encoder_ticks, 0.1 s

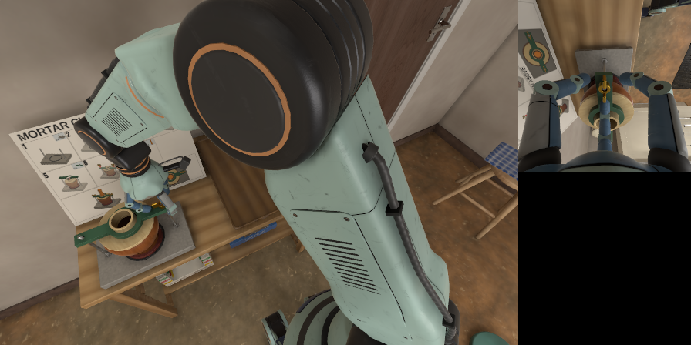R joints -36 25 98 -5 51 -112, 397 300 171, -1 1 -100, -88 48 1, 50, tips 0 -33 146, 29 17 147, -29 17 147. Torso joints 285. Base. Camera 39 183 706, 54 -22 -82, -38 -93 0
1633,2335,3168,1992,2626,777,50,0,-33,146,29,17,147,-29,17,147,285,0,0,2048

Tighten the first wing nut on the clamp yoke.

1631,2334,3170,1985,2623,596,27,0,-22,147,19,11,147,-18,10,147,285,0,0,2048
